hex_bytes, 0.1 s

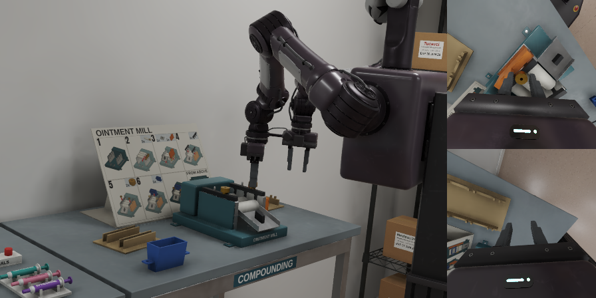R 277 398 2066, 0 100 0, 97 0 -24, 40. L 120 406 1830, 0 100 0, -10 0 -100, 33. Base. Camera 549, 1 17 99, 100 -8 0

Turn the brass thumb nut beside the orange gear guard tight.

800800800800800800A398017FE7F67FF801541B25800800800
